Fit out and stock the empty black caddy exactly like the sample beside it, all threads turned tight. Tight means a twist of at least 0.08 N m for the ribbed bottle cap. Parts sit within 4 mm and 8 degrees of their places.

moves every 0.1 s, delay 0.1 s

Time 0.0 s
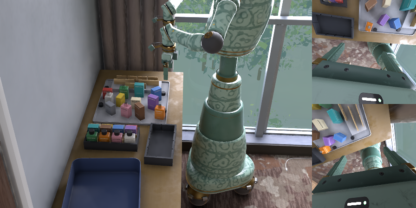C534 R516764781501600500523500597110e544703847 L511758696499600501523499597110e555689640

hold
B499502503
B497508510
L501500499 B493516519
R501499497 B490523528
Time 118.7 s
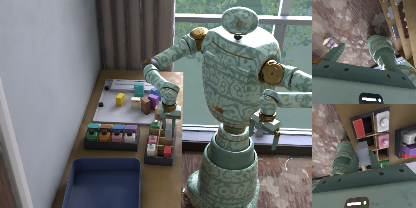C534 R511804635501600501401501512030e490757703 L609783590499600500436499577110e681722588

hold
R500500501
hold
hold
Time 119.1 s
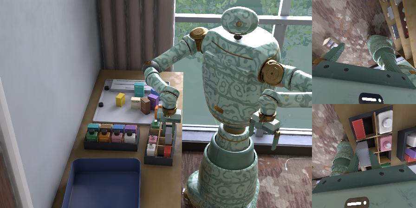C534 R511807635501600501401501512030e490758703 L609783591499600500436499577110e681722588

hold
hold
R499499501
hold
R500500501
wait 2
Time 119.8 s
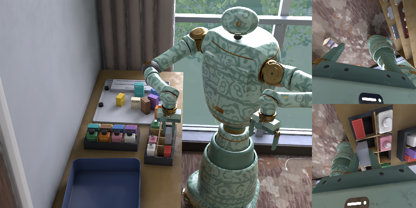C534 R511807635501600501401501512030e490758704 L609783591499600500436499577110e681722588

R500503500
R500506500
R500507500
R500506500
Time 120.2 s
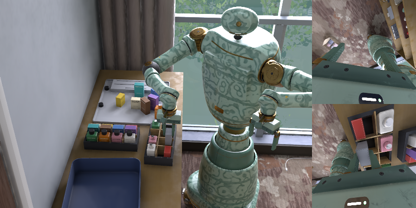C534 R511809635501600501401501512030e490759704 L609783591499600500436499577110e681722588

R500503500
hold
hold
R500505500
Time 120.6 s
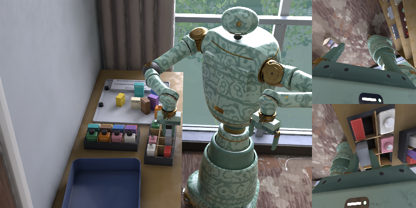C534 R511810635501600501401501512030e491760704 L609783591499600500436499577110e681722588

R500512500
R501517500
R501520500
R501520500
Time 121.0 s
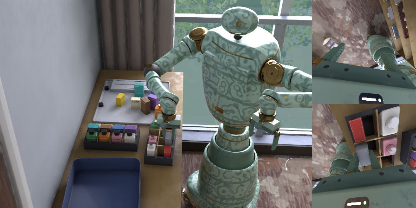C534 R511817635501600501401501512030e492764704 L609783591499600500436499577110e681722588

R501517500
R501512500
R500507500
hold
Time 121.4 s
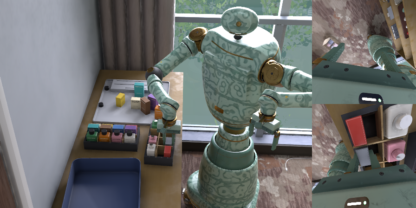C534 R511823634501600501401501512030e494768704 L609783591499600500436499577110e681722588

R500501501
hold
hold
R500500500
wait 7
R500500500500500500507
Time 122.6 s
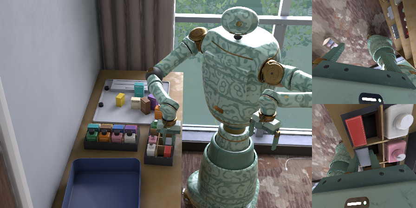C534 R511823635501600501401501512030e494768704 L609783591499600500436499577110e681722588

hold
hold
hold
R500497501
R500489501
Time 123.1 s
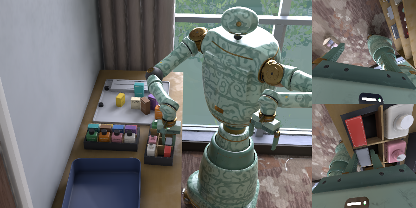C534 R511823634501600501401501512037e494768704 L609783591499600500436499577110e681722588

R500479502
R498468505
R493464511
R484474525
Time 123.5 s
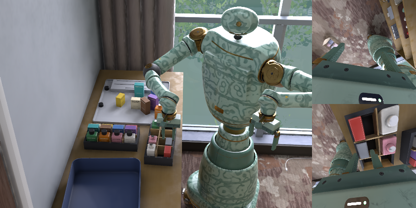C534 R510811637501600500401501512037e489760706 L609783590499600500436499577110e681722588

R476487537500501500510
R471496543500502500500
R471499545501503500500e486501547
R470500545501504500500
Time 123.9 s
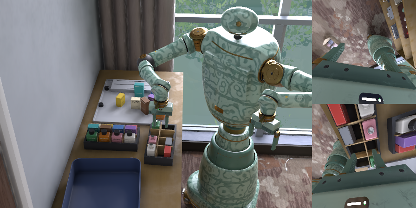C534 R500807652500600500401500514047e483757719 L609783591499600500436499577110e681722588

R470501546501505500500
R470500546500505500500
R470500546500505500500
R471500545501504500500
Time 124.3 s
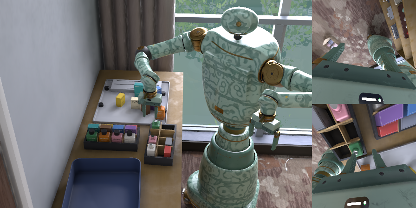C534 R486807674501600499403501522047e480756747 L609783591499600500436499577110e681722588

R470501545501504500500
R470501545500505500500
R471500545500505500500
R471500545501505500500
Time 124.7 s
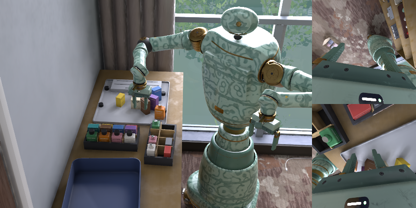C534 R475807692501600500404501528047e482753762 L609783591499600500436499577110e681722588

R471500545501504500500
R471500544500504500500
R470500545500505500500
R471500545501505500500
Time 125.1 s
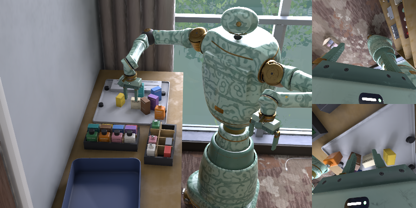C534 R462808712501600500406501535047e487747777 L609783591499600500436499577110e681722588

R471500544501504500500
R473501542500502500500
R476502539500502501500
R484509526
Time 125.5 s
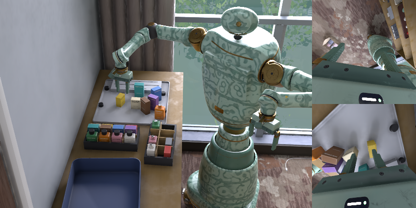C534 R450808731501600500408501539047e492742787 L609783591499600500436499577110e681722588

R492513513
R497509505
hold
R500500500
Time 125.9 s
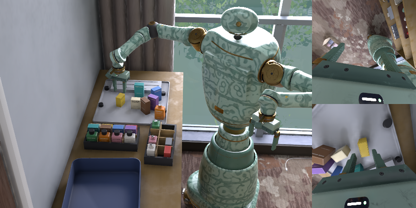C534 R446812737501600500408500540047e494742789 L609783591499600500436499577110e681722588

hold
R500501500
R500507499
R500514499
R500518499
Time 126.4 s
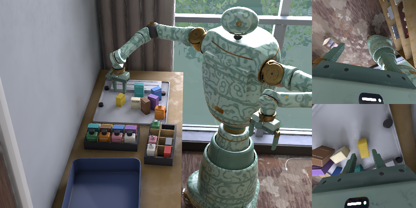C534 R446815736501600500408500540047e493743788 L609783591499600500436499577110e681722588

R500520500
R501518500500501500500
R501513500
R500507500
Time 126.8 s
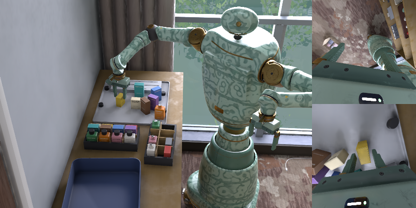C534 R446823736501600500409501541047e493746787 L609783591499600500436499577110e681722588

hold
hold
R501499500500500500480
hold
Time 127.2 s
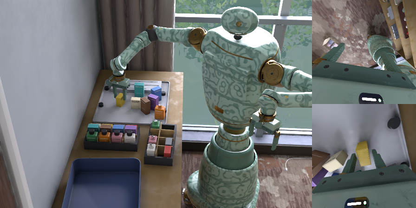C534 R446824736501600500409500541047e493746786 L609783591499600500436499577110e681722588

hold
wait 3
R500497500
R500488500
R500475500
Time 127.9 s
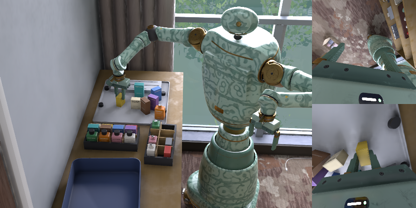C534 R446822736501600500409501541030e493745787 L609783591499600500436499577110e681722588

R500461500
R501452499
R506453494
R513460486
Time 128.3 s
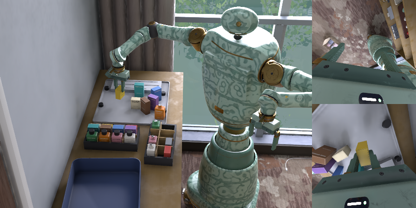C534 R446808736500600500409500541030e494741789 L609783591499600500436499577110e681722588

R522476473500499500500
R530491463500498500500
R533498458500496499500
R534500457500495499500
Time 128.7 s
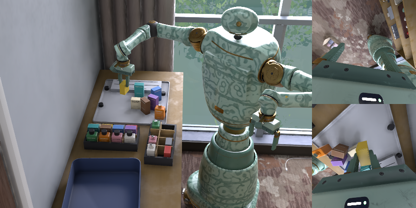C534 R457796722500600500408500539030e491742785 L609783591499600500436500577110e681722588

R535500458500495500500
R534500458500494500500
R534500458500494499500
R534500458499495499500
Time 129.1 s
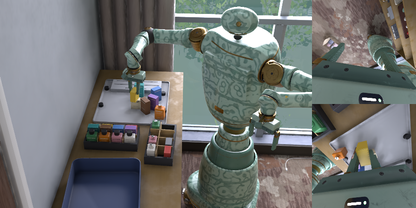C534 R472796703500600501405500531030e484747772 L609783591499600500436500577110e681722588

R534500458499495500500
R534500459500494500500
R534499458500494500500
R535499457500494500500
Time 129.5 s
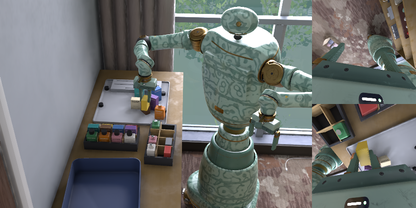C534 R486796685500600501403500522030e479751753 L609783591499600500436500577110e681722588

R535500458500495499500
R535500458499495499500
R534500459499495500500e505504450
R533502460500496500500e509505451
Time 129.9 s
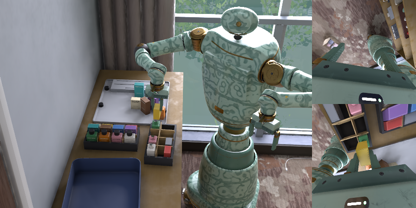C534 R501797666500600501401500515030e479752730 L609783591499600500436500577110e681722588

R530509463e512509457
R524517471e513515469
R514523483
R504522494
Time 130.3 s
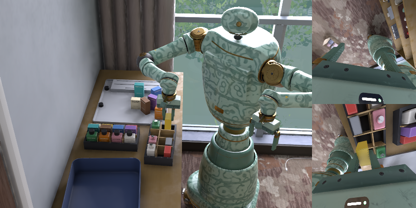C534 R513802651500600502401500512030e484757715 L609783590499600500436499577110e681722588

R500514500
hold
R500500500
hold
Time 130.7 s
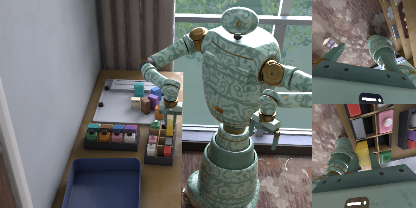C534 R513807650500600501401500512030e485760716 L609783591499600500436499577110e681722588

hold
R499500500
R498502499499500500500
R499504500
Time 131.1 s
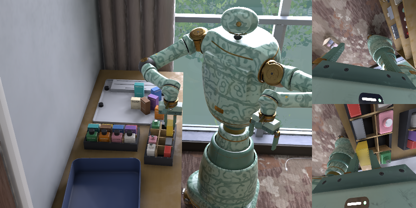C534 R513807650500600501401500512030e485760716 L609783591499600500436499577110e681722588

R500505501
R500506500
R500506500
hold
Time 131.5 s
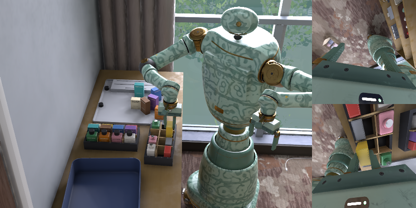C534 R513810650500600500401500512030e486762716 L609783591499600500436499577110e681722588

hold
R500500500
R500505500
R500511501
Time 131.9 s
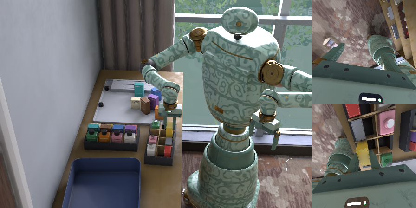C534 R513810650500600500401500512030e486762716 L609783591499600500436499577110e681722588

R500517501
R501520500
R502520500
R501518500e507515502
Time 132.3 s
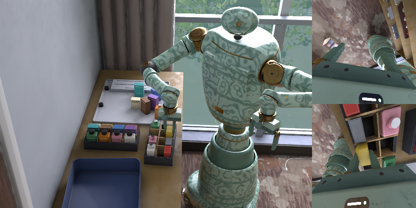C534 R513818650501600501401500512030e488768717 L609783591499600500436499577110e681722588

R501513501e506512502
R500507500
R500503500
hold
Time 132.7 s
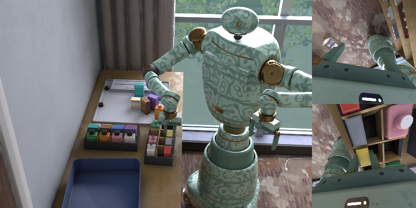C534 R513823650500600500401500512030e490771718 L609783591499600500436499577110e681722588

hold
R500500500
hold
hold
hold
R500500500500500500507
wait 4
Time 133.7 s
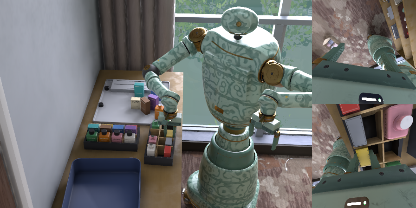C534 R513823650500600500401500512030e490771718 L609783591499600500436499577110e681722588

hold
R500499500
R501492501
R501482501
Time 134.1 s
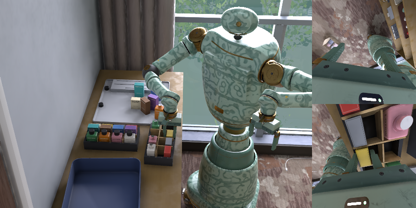C534 R513823650500600500401500512037e489770718 L609783591499600500436499577110e681722588

R498471504
R495463509
R488471522500498500500
R480484534500495500510e487490535
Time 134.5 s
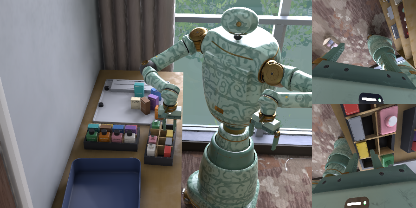C534 R512810653500600500401500512037e484761722 L609783590499600500436499577110e681722588

R479494536501490499500e492499538
R482498532501484500500
R484500528501481500500
R485500526501481500500
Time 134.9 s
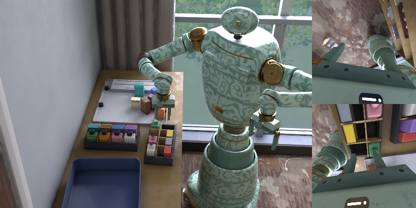C534 R504807666501600500400501497047e482761734 L609783591499600500436499577110e681722588

R486500525500482500500
R485501525500482500500
R485500525501481500500
R486500525501481500500
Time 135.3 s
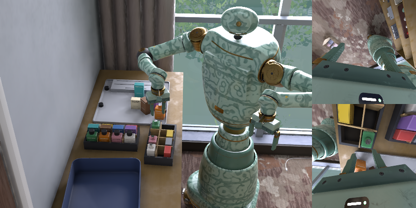C534 R497807679501600500406501465047e482761750 L609783591499600500436499577110e681722588

R486500525500482500500e505502528
R485500525500482500500
R485500526500481501500
R486500525500481501500
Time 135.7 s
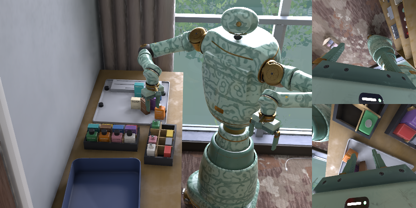C534 R492807688501600500418501443047e484761759 L609783591499600500436499577110e681722588

R486500525501481500500
R485500525501481500500
R486500525500482500500
R486500526500482500500
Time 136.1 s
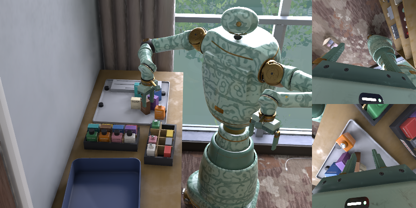C534 R485807699501600501437501422047e487758771 L609783591499600500436499577110e681722588

R486500525500481500500
R485500525500481500500
R485500526500481500500
R486500526501482500500
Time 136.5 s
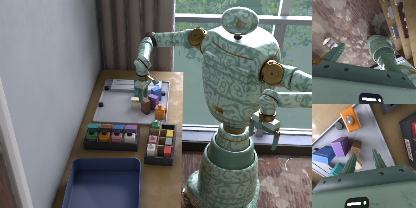C534 R479807710501600500462501408047e491753782 L609783591499600500436499577110e681722588

R483500530501484501500
R481501534500488500500
R484507528500493500500
R490513517
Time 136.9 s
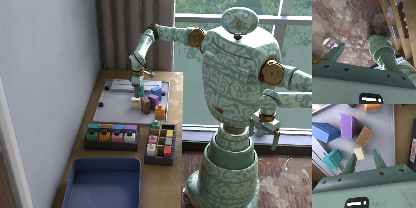C534 R471808725501600501485501401047e496742792 L609783591499600500436499577110e681722588

R496511507
hold
hold
hold
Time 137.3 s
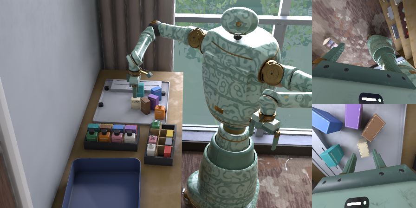C534 R469812728501600501487501401047e497742793 L609783591499600500436499577110e681722588

R500500500
R500503500500499500500
R501509500500498500500
R501515500500498500500
R501518500500498500500
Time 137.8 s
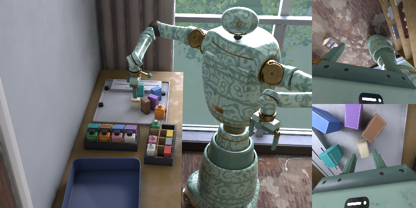C534 R469815728501600501488501401047e497743792 L609783591499600500436499577110e681722588

R500519500500498500500
R500517500
R500512500
R501506500
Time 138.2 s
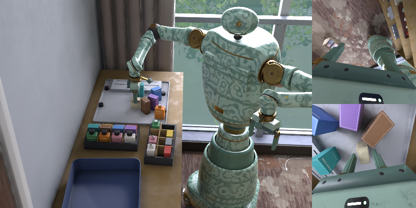C534 R469822728501600501491501400047e496747791 L609783591499600500436499577110e681722588

hold
hold
R500499501499500500481
hold
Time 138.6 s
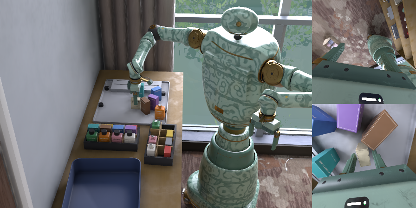C534 R470823728501600501490501400047e496747791 L609783591499600500436499577110e681722588

R500500500
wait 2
R500500500500500500497
R500499500
R500491500
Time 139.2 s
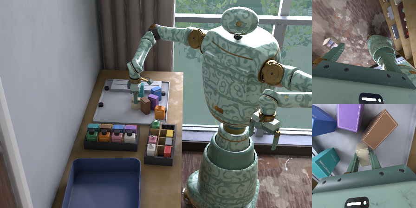C534 R469823728501600500490500400031e497747791 L609783591499600500436499577110e681722588

R500479500
R500464500
R501452500
R506451494
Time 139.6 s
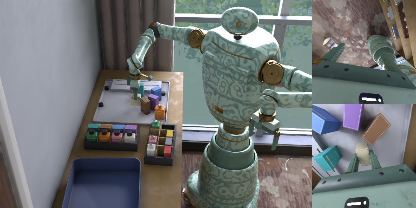C534 R469815728501600500490500400031e497743792 L609783591499600500436499577110e681722588

R512459485
R517474477500506500500
R520489473500513500500
R520497474500517500500
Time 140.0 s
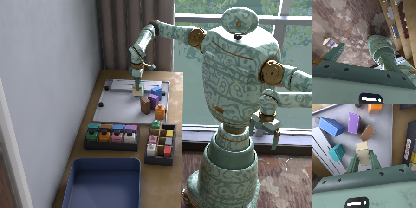C534 R474798722500600500487500401031e495741791 L609783591499600500436499577110e681722588

R517499478500518500500
R515499480500519499500
R515499481500519499500
R515499481500519500500
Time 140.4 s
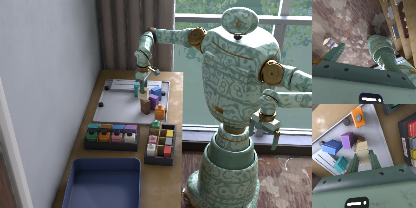C534 R481797712501600500461501408031e491749783 L609783591499600500436499577110e681722588

R515499481500519500500
R515499481500519500500
R515499481500519500500
R515499481499519500500
